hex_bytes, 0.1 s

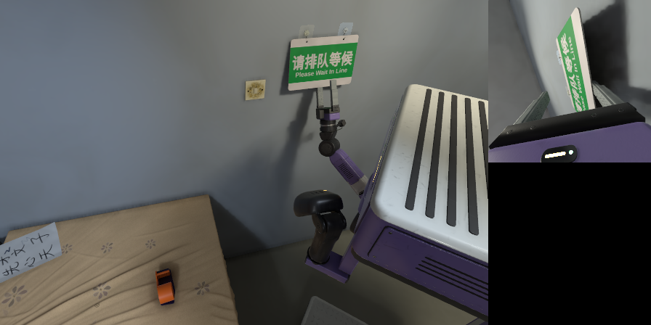R 345 524 1048, -14 -86 49, -22 51 83, 97. Camera 1143, 2 68 74, 100 -2 0

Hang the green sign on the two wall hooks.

80084878F7DD814811000
